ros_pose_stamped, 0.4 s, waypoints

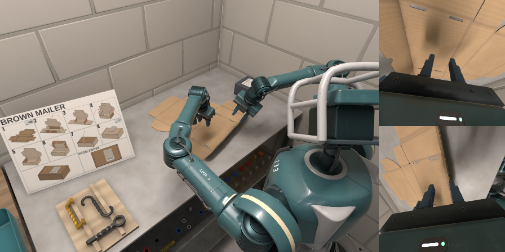R 461 -200 105, 36 2 -93, -92 -18 -36, 36. L 562 -81 72, 12 -32 -94, 97 23 5, 36. Base. Camera -59 533 825, 57 -48 -67, -65 -76 0
right_pose: {position: {x: 0.4610, y: -0.1996, z: 0.1046}, orientation: {x: -0.756, y: 0.628, z: -0.135, w: 0.126}}
right_gripper: {position: 0.0360}
left_pose: {position: {x: 0.5619, y: -0.0812, z: 0.0723}, orientation: {x: 0.615, y: 0.769, z: -0.087, w: 0.150}}
left_gripper: {position: 0.0364}
base: {forward: 0.0000, left: 0.0000, turn_left: 0.000}

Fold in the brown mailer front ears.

right_pose: {position: {x: 0.4674, y: -0.3124, z: 0.0899}, orientation: {x: -0.737, y: 0.636, z: -0.220, w: 0.066}}
right_gripper: {position: 0.0368}
left_pose: {position: {x: 0.4709, y: -0.0245, z: 0.0943}, orientation: {x: 0.612, y: 0.782, z: 0.091, w: 0.079}}
base: {forward: 0.0001, left: 0.0000, turn_left: 0.000}
